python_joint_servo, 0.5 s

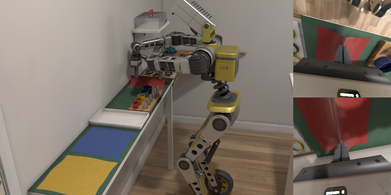R joints 87 23 -93 64 -92 84 -145, 571 -148 55, 4 0 -100, -10 100 0, 2. L joints 80 -16 -84 65 77 -93 86, 397 -159 55, 0 0 -100, -10 100 0, 2. Torso joints 385. Base. Camera -356 1864 856, 36 -84 -40, -93 -37 -4
right.servo_j([1.526, 0.403, -1.617, 1.112, -1.604, 1.462, -2.524])
right.gripper.move(0.002)
left.servo_j([1.390, -0.278, -1.469, 1.132, 1.346, -1.630, 1.492])
left.gripper.move(0.002)
torso.move(0.385)
base.move(0.000, 0.000, 0.000)

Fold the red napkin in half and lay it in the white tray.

right.servo_j([1.601, 0.406, -1.588, 1.117, -1.567, 1.545, -2.525])
right.gripper.move(0.004)
left.servo_j([1.485, -0.281, -1.424, 1.138, 1.421, -1.689, 1.503])
left.gripper.move(0.004)
torso.move(0.384)
